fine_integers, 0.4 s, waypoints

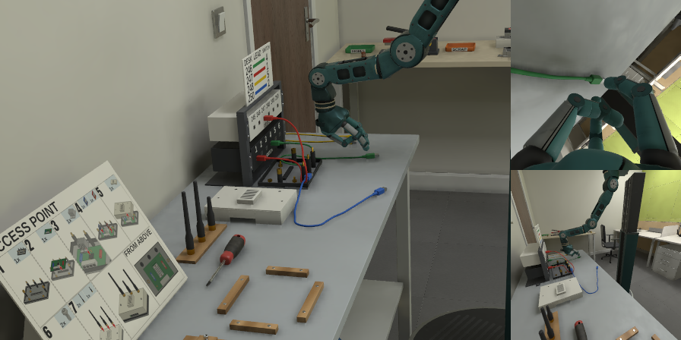R 405 79 837, -55 -39 -74, -60 -43 67, 35, tips 0 30 107, 20 12 153, -20 12 152. Base. Camera -857 1804 1556, 66 -67 -34, -73 -68 -8
40482,7860,83682,21802,-11190,-4337,3473,0,2994,10676,2045,1181,15251,-2030,1172,15205,0,0,0

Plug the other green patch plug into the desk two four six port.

39979,7411,80707,21778,-11304,-4353,3457,0,2984,10683,2011,1192,15213,-2094,1182,15186,-2,0,-2
